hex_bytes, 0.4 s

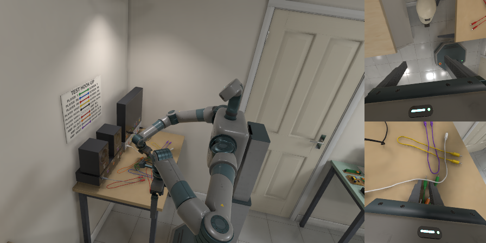R -122 1102 1455, 32 83 45, 82 0 -57, 24. L -9 803 716, 0 100 0, 16 0 99, 128. Base. Camera 1918, 6 46 89, 99 -13 0

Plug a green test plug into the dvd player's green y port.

7EC7FB7F3800800800CF0800800800800800800000800800800
